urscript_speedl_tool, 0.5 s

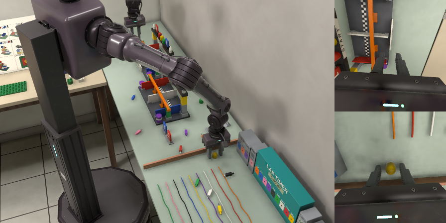R 177 1168 1094, 0 100 0, -94 0 -33, 43. L -206 991 1850, 0 100 0, -95 0 -32, 25. Base. Camera 1963, -2 64 77, 100 3 0

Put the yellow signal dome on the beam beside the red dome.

speedl(in_tool([0.001, 0.000, 0.000, 0.00, 0.00, 0.00]), a=5) # right
rq_move(230) # right
speedl(in_tool([0.000, 0.000, 0.000, 0.00, 0.00, 0.00]), a=5) # left
rq_move(197) # left
set_base([0.000, 0.000, 0.000])
